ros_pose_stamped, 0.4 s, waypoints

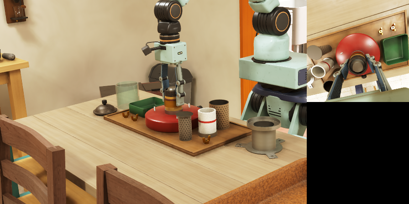R 527 2 99, 1 0 -100, -2 -100 0, 59. Base. Camera 1494 1187 547, -57 -77 -29, -79 61 -7
pose: {position: {x: 0.5268, y: 0.0022, z: 0.0987}, orientation: {x: -1.000, y: 0.011, z: -0.003, w: 0.002}}
gripper: {position: 0.0587}
base: {forward: 0.0000, left: 0.0000, turn_left: 0.000}

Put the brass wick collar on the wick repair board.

pose: {position: {x: 0.5264, y: 0.0042, z: 0.1637}, orientation: {x: -1.000, y: 0.011, z: -0.002, w: 0.002}}
gripper: {position: 0.0491}
base: {forward: -0.0002, left: 0.0001, turn_left: 0.000}
